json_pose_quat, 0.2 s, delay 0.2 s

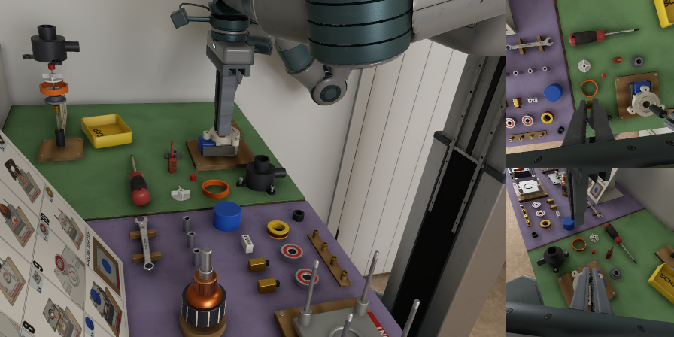R 475 -186 151, 37 51 -77, 81 -59 0, 5. L 524 -33 143, 0 0 -100, 0 -100 0, 13. Base. Camera 734 712 484, -31 -82 -48, -95 30 10
{"right": {"position": [0.475, -0.186, 0.151], "rotation": [0.155, -0.839, -0.427, -0.299], "gripper": 0.005}, "left": {"position": [0.524, -0.033, 0.143], "rotation": [0.002, -1.000, -0.002, 0.001], "gripper": 0.013}, "base": [0.000, 0.000, 0.000]}

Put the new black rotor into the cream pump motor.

{"right": {"position": [0.473, -0.182, 0.143], "rotation": [0.158, -0.835, -0.433, -0.302], "gripper": 0.000}, "left": {"gripper": 0.000}}
